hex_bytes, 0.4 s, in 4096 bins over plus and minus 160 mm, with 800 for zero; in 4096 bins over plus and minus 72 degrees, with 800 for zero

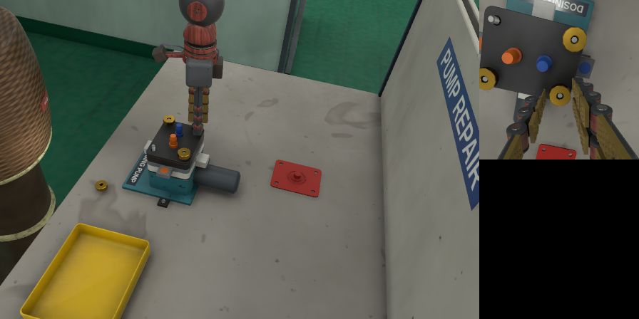R -40 583 697, 0 100 0, -4 0 100, 34. Camera 737, 7 71 70, 100 -10 0

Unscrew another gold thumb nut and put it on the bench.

802803819800800800E52
